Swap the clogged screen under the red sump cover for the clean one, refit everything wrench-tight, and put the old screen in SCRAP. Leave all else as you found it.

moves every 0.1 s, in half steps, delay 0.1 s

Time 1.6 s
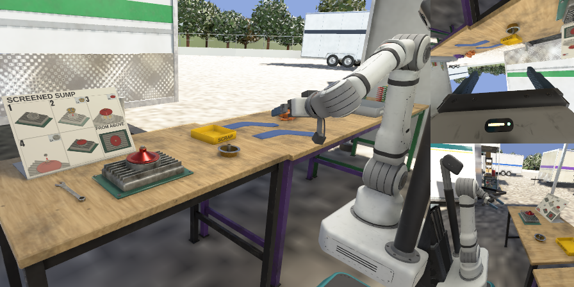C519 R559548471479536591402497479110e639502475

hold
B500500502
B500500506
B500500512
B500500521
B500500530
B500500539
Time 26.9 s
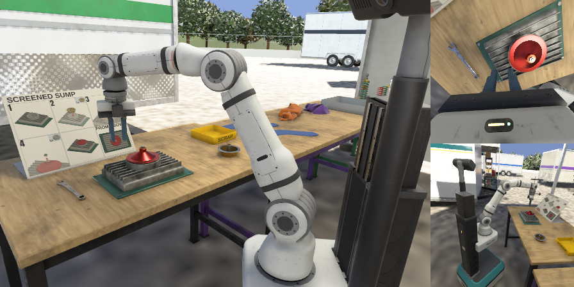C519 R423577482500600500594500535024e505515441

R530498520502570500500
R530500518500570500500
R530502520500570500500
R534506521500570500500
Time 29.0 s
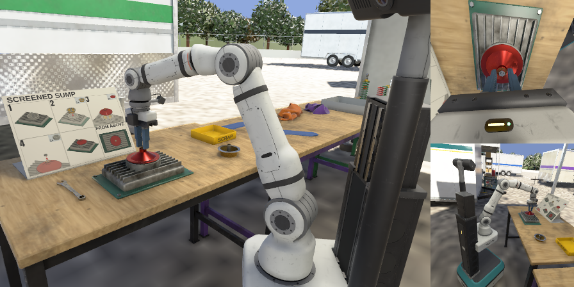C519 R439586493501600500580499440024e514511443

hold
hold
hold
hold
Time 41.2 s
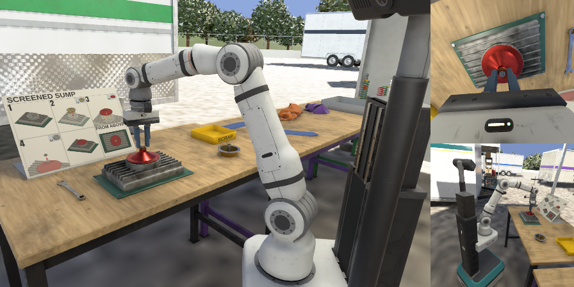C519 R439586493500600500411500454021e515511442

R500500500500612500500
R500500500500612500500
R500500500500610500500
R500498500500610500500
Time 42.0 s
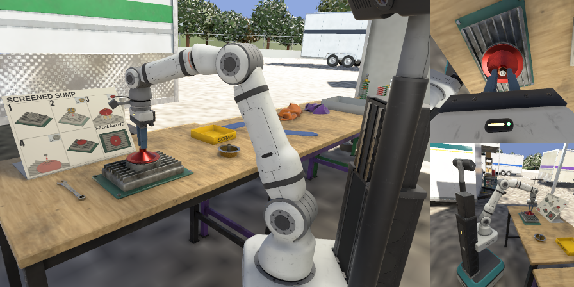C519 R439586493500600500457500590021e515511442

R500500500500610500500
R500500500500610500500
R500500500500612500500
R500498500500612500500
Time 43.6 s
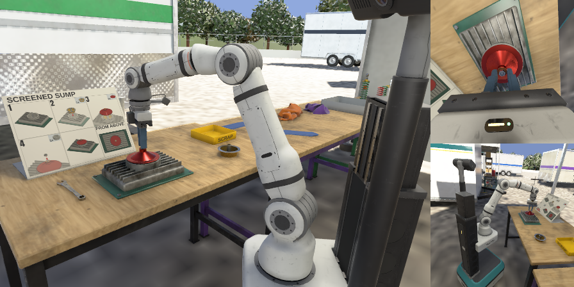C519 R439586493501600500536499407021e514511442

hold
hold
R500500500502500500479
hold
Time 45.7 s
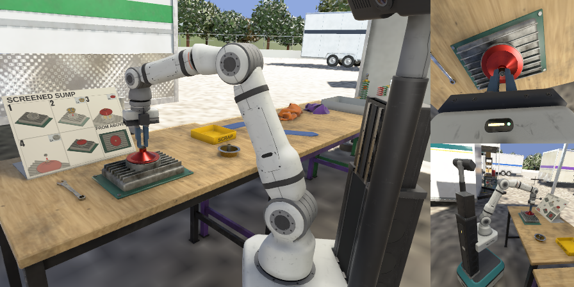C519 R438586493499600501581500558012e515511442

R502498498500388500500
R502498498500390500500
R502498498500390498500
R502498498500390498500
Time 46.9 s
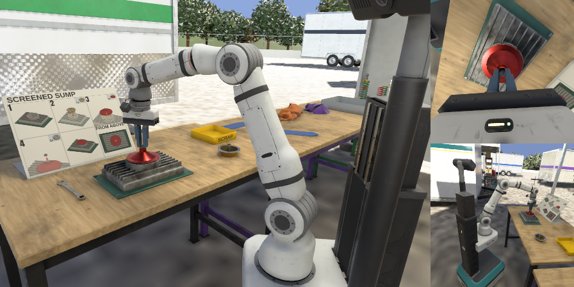C519 R438586493500600500401500511012e514511442

R502498500500390500500
R502498500500414500500
R500498500500456500500
hold
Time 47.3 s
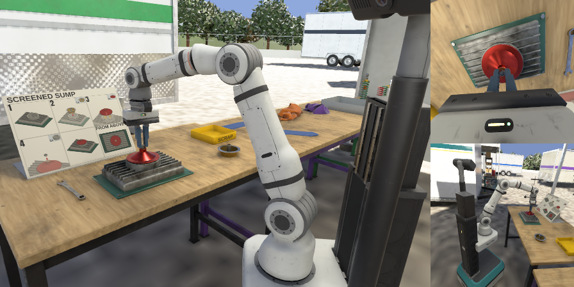C519 R439586493500600500420500440012e514511442

hold
R500498500500500500500
hold
R500498500500500500510
R500498500500500500509
hold
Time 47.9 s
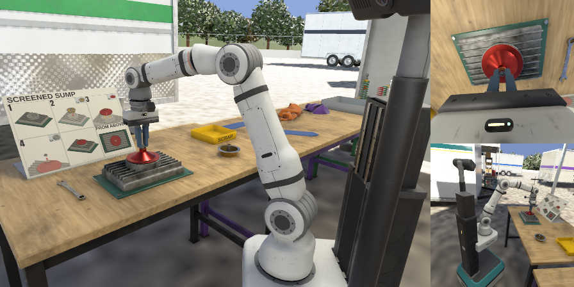C519 R438586493500600500423500436015e514511442

hold
hold
hold
R502500498500524500500
R502500498500566500500
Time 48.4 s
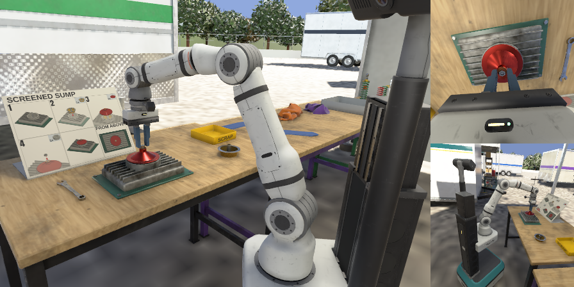C519 R439585493500600500422500437021e514511442

R500500500500598500500
R500500502500610500500
R500500500500612500500
R500498500500612500500
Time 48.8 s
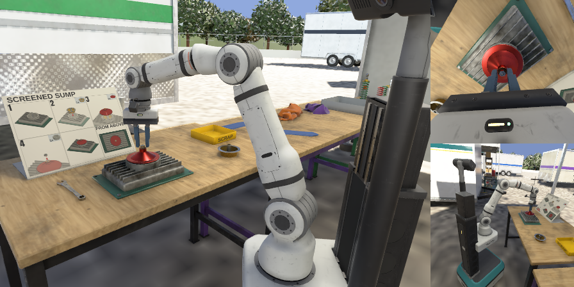C519 R439586493500600499400500502021e514511442

R500498500500610500500
R500500500500610500500
R500500500500610500500
R500500500500612500500
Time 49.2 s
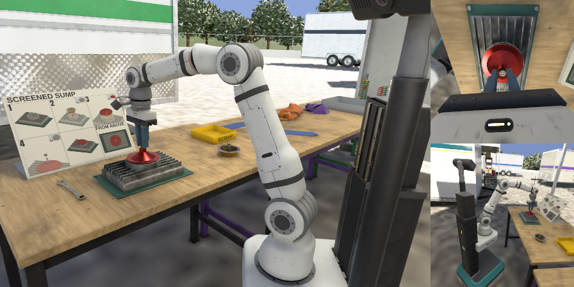C519 R439586493499600500432500573021e515511442

R500500500500612500500
R500500500500610500500
R500498500500610500500
R500498500500612500500
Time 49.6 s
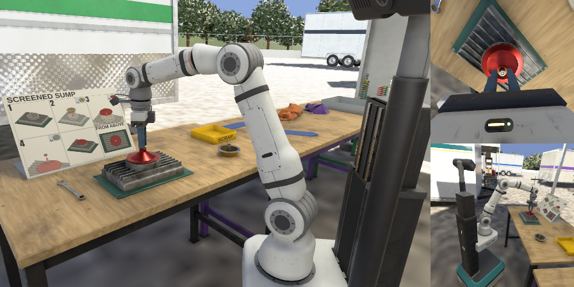C519 R439586493499600500505500600021e515511442

R500500500500612500500
R500500500500610500500
R500500500500610500500
R502500500500610500500
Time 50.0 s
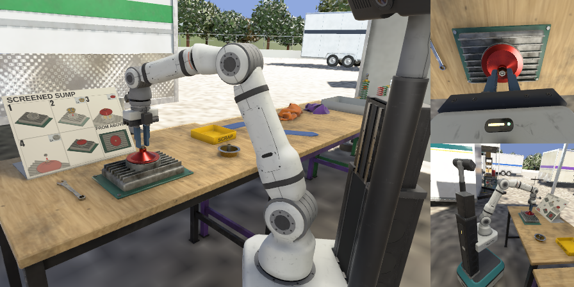C519 R438585493500600501576500565021e515511442

R502500500500610500500
R500500500500612500500
R500498500500612500500
R500500500500610500500
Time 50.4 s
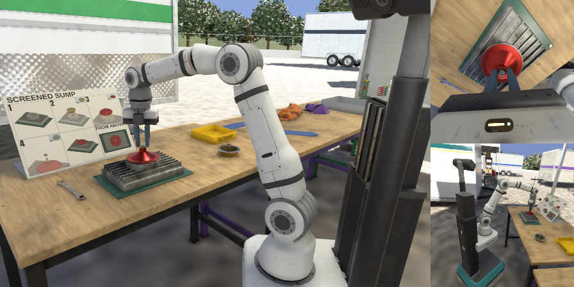C519 R439586493500600500599500490021e514511442

R500500500500610500500
R500500500500612500500
R500500500500612500500
R500500500502610500500
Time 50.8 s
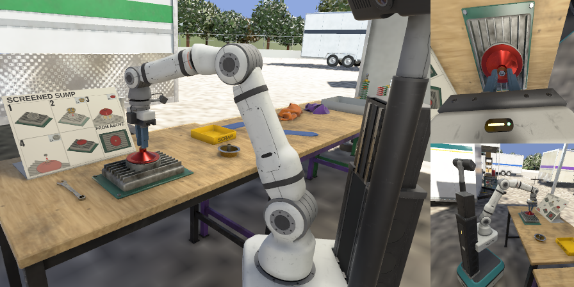C519 R439585493501600500562499421021e514511442

R500500500502586500500
R500500498500544500500
hold
hold
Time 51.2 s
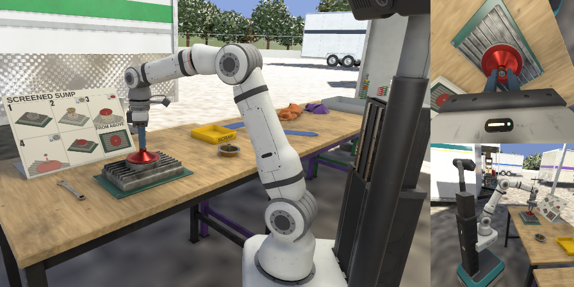C519 R439586493501600500517500401021e514511442

R500500500500500500479
hold
hold
hold
hold
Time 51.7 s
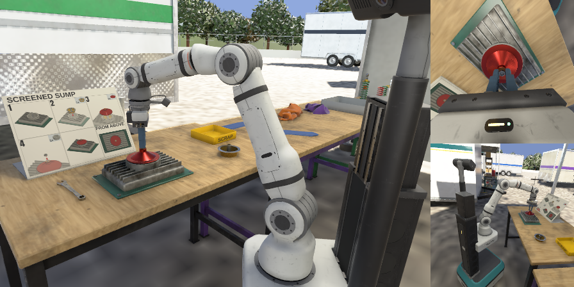C519 R439586493501600500516500401013e514511443

hold
R502498498500474500500
R502498498500432500500
R502498498500402500500
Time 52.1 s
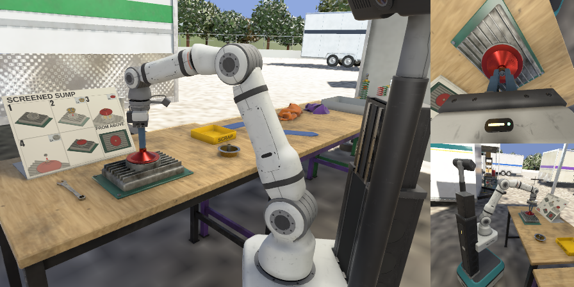C519 R439586493501600500523500403012e514511442

R500498498500390500500
R500498498498388500500
R502498498498388500500
R502498498500388500500
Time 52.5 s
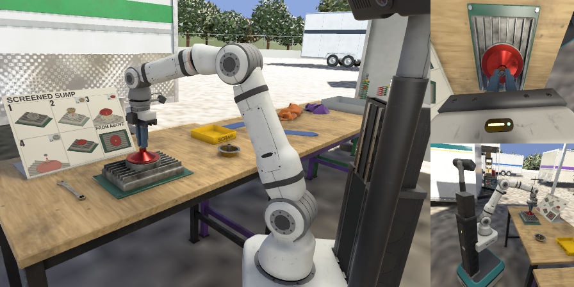C519 R439586493500600500583500444012e514511442

R502498498500388500500
R502498498500388498500
R502498498500388498500
R502498498498388498500
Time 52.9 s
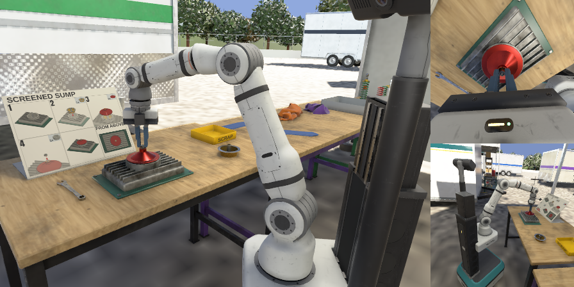C519 R438586493500600501598500521012e515511442

R502498498498388498500
R502498498500388500500
R502498498500388500500
R502498498500388498500
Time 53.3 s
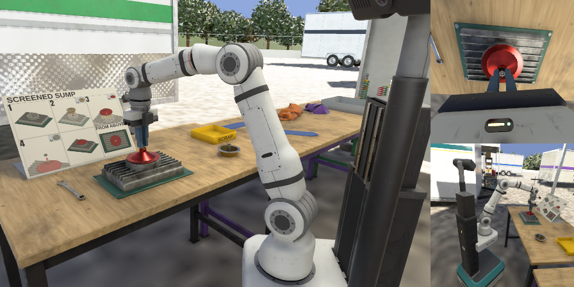C519 R438586493499600501552500585012e515511442

R502498498500388498500
R502498498500388498500
R502498498500390500500
R502498498498390500500
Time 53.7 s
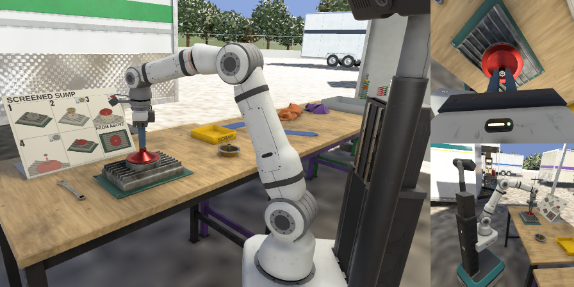C519 R438585493499600500474499597012e515511442

R502498498498388498500
R502498498500388498500
R502498498500388500500
R502498498500388500500
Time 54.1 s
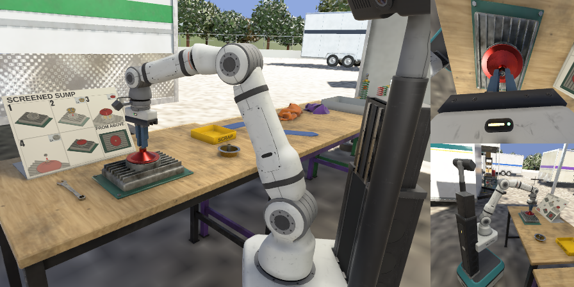C519 R438585493500600500413500549012e515511442

R502498498500388500500
R502498498500388500500
R502498498500388498500
R502498498498412498500
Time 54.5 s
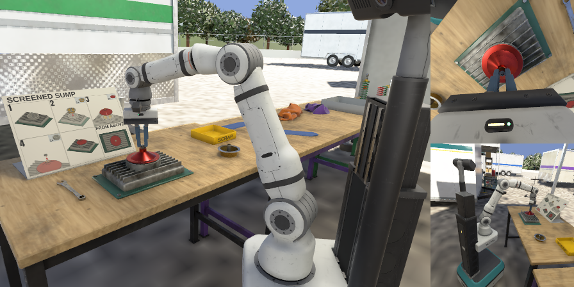C519 R438585493500600500404500471012e515511442

R502498498498456500500
R502498498500488500500
hold
hold
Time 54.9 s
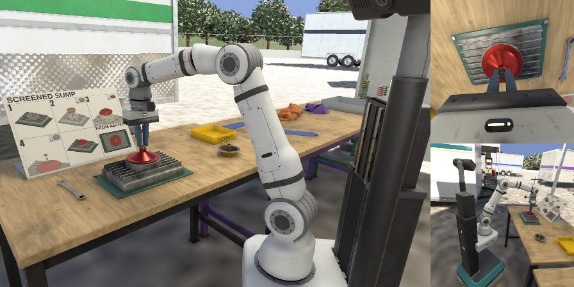C519 R439585493500600500423500436012e514511442

R502498498500500500510
R502498498500500500509
R500498500
hold
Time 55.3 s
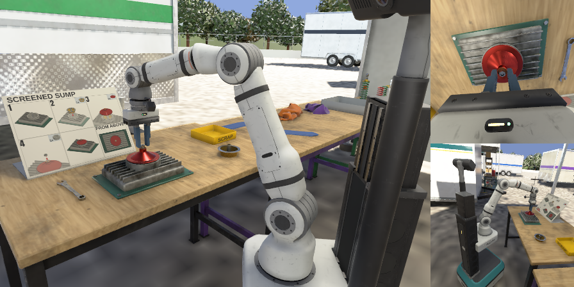C519 R439585492500600500423500436022e515511442

R500500500500524500500
R500500500500568500500
R500500500500598500500
R500500500500610500500
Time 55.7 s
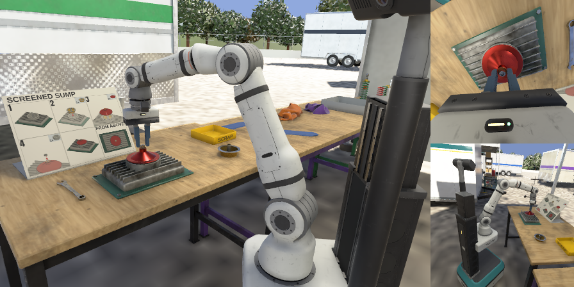C519 R439585493500600500407500463021e515511442

R500498500500610500500
R500498500500610500500
R500500500500612500500
R500500500500612500500
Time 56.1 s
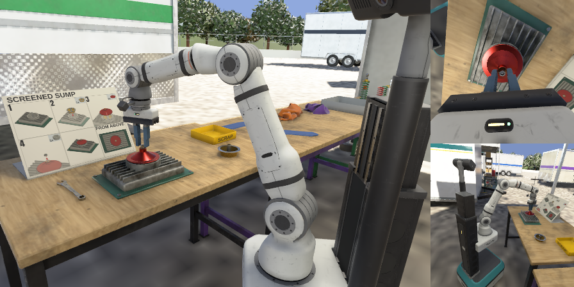C519 R439585493500600500409500540021e514511442

R500500500500610500500
R500500500500610500500
R500500500500612500500
R500500500500612500500
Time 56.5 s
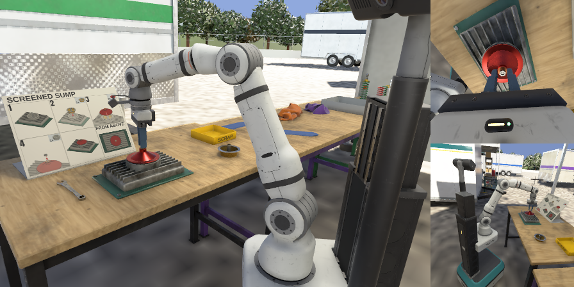C519 R438585493500600500466500594021e515511442

R500500500500610500500
R502500500500610500500
R502498500500610500500
R500498500500610500500
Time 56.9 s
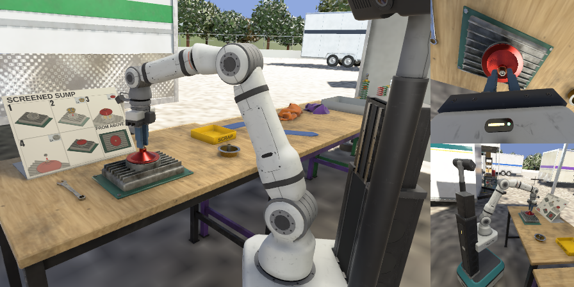C519 R439585493500600500544500590021e515511442

R500500500500612500500
R500500500500612500500
R500500500500610500500
R500500500502610500500
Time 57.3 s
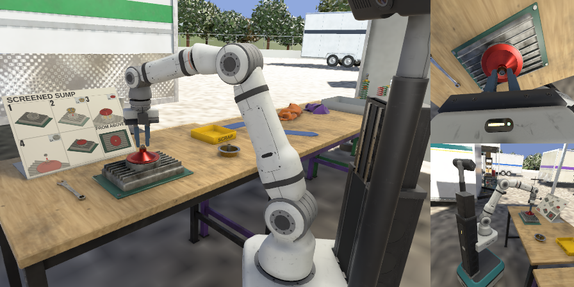C519 R439585493500600500595500530021e515511442

R500500500500610500500
R500498500500612500500
R500500500500612500500
R500500500500610500500
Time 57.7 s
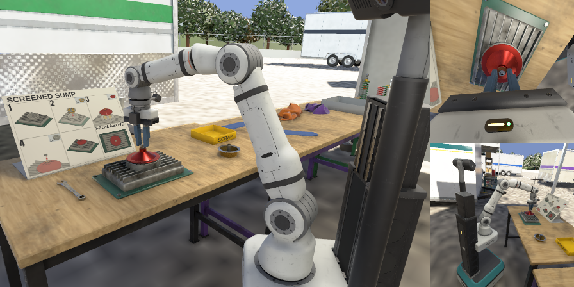C519 R439585493500600500588500452021e514511442

R502500500500610500500
R502500500502612500500
R500500500502588500500
R500498500500544500500
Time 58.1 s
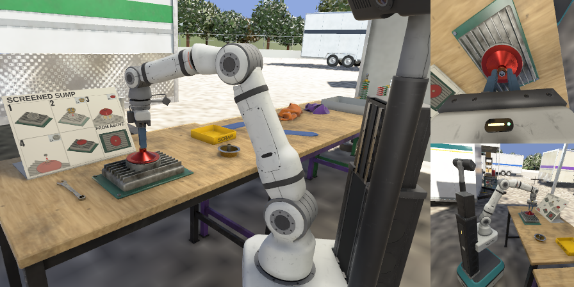C519 R439585493501600500527500404021e514511442

R500500500
hold
R500500500500498500479
hold
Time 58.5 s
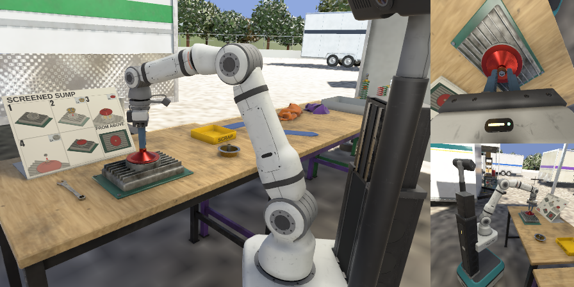C519 R439585493501600500517500401021e514511442

hold
hold
R500500498
hold
